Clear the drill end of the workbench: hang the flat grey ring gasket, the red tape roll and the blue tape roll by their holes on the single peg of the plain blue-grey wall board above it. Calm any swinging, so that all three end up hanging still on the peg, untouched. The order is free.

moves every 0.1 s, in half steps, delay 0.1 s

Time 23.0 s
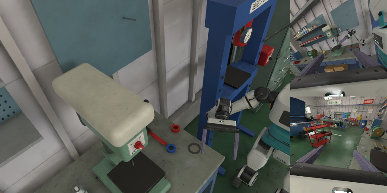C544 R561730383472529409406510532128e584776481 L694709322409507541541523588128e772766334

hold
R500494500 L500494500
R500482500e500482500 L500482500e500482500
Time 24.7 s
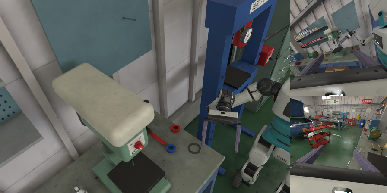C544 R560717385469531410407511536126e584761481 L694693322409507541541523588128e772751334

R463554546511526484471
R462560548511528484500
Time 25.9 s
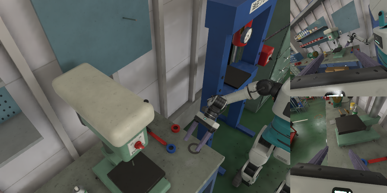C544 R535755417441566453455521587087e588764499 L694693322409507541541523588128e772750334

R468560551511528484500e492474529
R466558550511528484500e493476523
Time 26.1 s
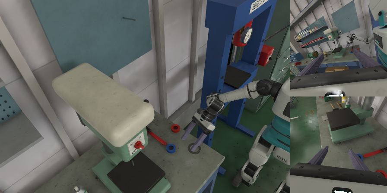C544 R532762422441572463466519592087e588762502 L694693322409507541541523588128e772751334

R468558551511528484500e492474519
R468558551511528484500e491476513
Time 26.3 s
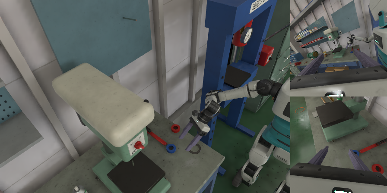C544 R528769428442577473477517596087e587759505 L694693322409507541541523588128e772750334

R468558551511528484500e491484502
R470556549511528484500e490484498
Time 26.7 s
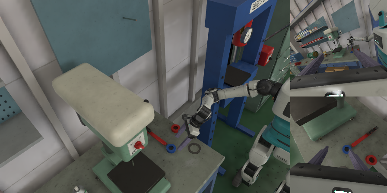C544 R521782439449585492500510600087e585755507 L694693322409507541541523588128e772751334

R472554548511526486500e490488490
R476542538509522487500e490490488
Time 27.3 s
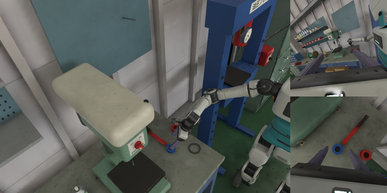C544 R515793450459591509521500598087e583753504 L694693322409507541541523588128e772750334

hold
R498504500
R494522501
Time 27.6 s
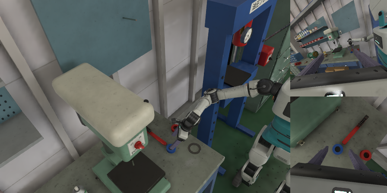C544 R515793450459591509521500598087e583753504 L694693322409507541541523588128e772750334

R490544500
R485558501
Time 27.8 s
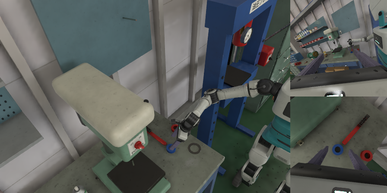C544 R514797450459591509521500598087e583753504 L694693322409507541541523588128e772750334

R485562501
R487552502
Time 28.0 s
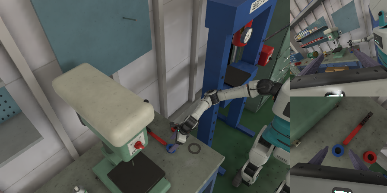C544 R512804450459591509521500598087e584755503 L694693322409507541541523588128e772750334

R489540502
R494528501
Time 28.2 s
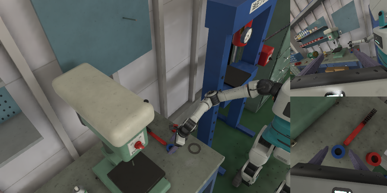C544 R511809450459591509521500598087e585757503 L694693322409507541541523588128e772750334

R498518500
R500508500
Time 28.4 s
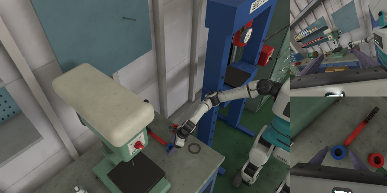C544 R510812450459591509521500598087e585758502 L694693322409507541541523588128e772750334

R500502500
hold
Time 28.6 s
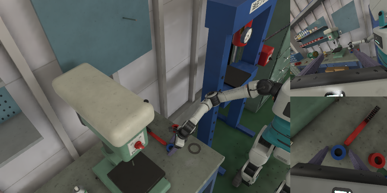C544 R510812450459591509521500598087e585758502 L694693322409507541541523588128e772750334

R500500500500500500460
R500500500500500500460
R500500500500500500460
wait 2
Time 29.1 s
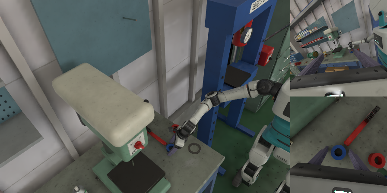C544 R510812450459591509521500598086e585758502 L694693322409507541541523588128e772750334

R500500500500500500460
R500500500500500500490
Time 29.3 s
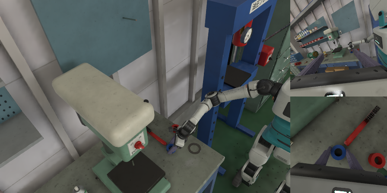C544 R510812450459591509521500598061e585758502 L694693322409507541541523588128e772750334

R500500500500500500490
R498488500500500500490
R494466499
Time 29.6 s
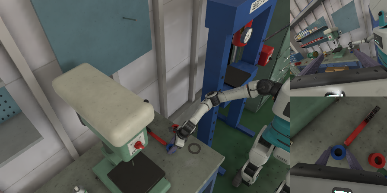C544 R510812450459591509521500598061e585758502 L694693322409507541541523588128e772750334

R490444498
R489432496
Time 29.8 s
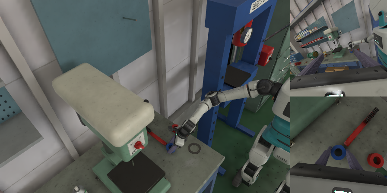C544 R510809450459591509521500598061e585757502 L694693322409507541541523588128e772750334

R489432496
R490446498
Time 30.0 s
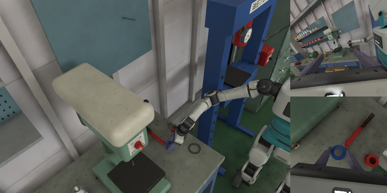C544 R508802449459591508521501598061e583754501 L694693322409507541541523588128e772750334

R494466499
R496486499
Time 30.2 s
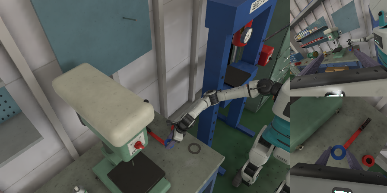C544 R507795449459591509521500598061e582752500 L694693322409507541541523588128e772750334

hold
hold
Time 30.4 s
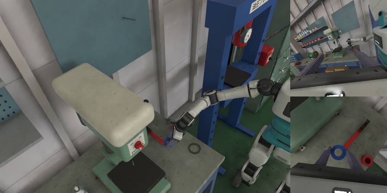C544 R507794449459591509521500598061e581751499 L694693322409507541541523588128e772750334

hold
R497480507504500503500
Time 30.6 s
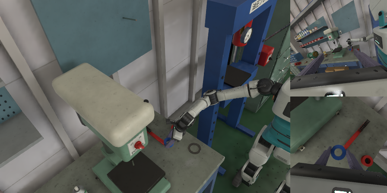C544 R507794449459591509521500598061e581751499 L694693322409507541541523588128e772750334

R492456519507498505500
R488430530509498506500e489460516
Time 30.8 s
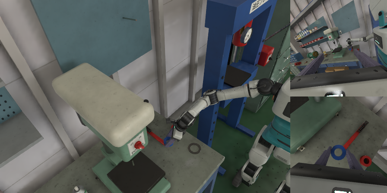C544 R506791450457590510521499598061e581751499 L694693322409507541541523588128e772750334

R485414538513498509500e486450518
R482404541514496511500e488448518
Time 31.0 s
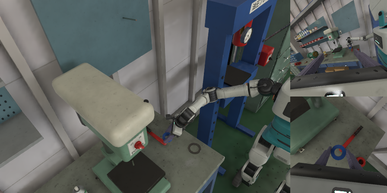C544 R505782454455588513520496598061e580747501 L694693322409507541541523588128e772750334

R483402544516496511500e491450517
R483398544516496511500e491446515
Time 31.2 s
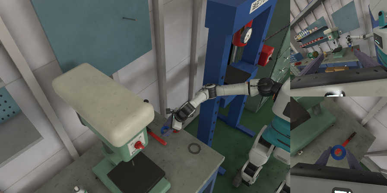C544 R503771459451585517519491598061e579741503 L694693322409507541541523588128e772750334

R483398544516496511500e493442515
R481398543518496512500e496448511
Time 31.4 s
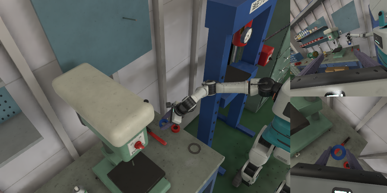C544 R501760464447582522518485597061e578735505 L694693322409507541541523588128e772751334

R483400544518496514500e498456510
R484398542518496514500e500458510
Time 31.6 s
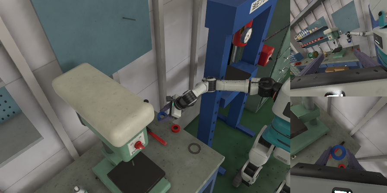C544 R499749468443578526517480596061e577729506 L694693322409507541541523588128e772751334

R484396542520496514500e500458508
R482396541519496516500e501460506 Le500500500
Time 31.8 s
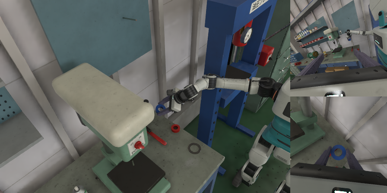C544 R497738473438573531516474595061e577725507 L694693322409507541541523588128e772750334

R484398542519494516500e503462507
R484396542519494516500e503466505
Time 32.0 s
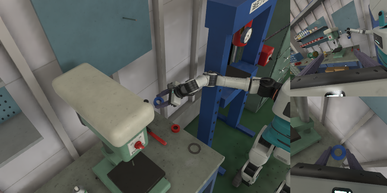C544 R495726478434566535517468593061e577720508 L694693322409507541541523588128e772750334

R484396540521496516500e504464503
R485396538521496516500e505466505
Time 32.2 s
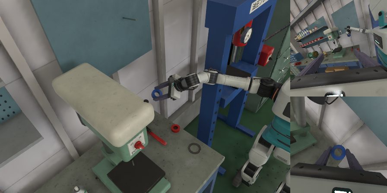C544 R494715482429560538516462591061e577716508 L694693322409507541541523588128e772751334

R487394538521494516500e507466507
R486394540523494517500e508468510
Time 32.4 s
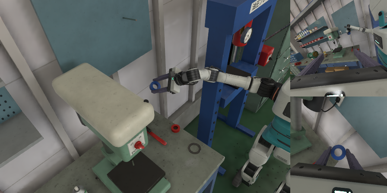C544 R492703486425552541517456588061e578712509 L694693322409507541541523588128e772750334

R487394538523494519500
R487394536523494519500
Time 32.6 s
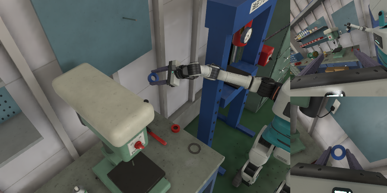C544 R491691491421544543518449584061e579708509 L694693322409507541541523588128e772750334

R487394536523494519500
R487392534525494519500
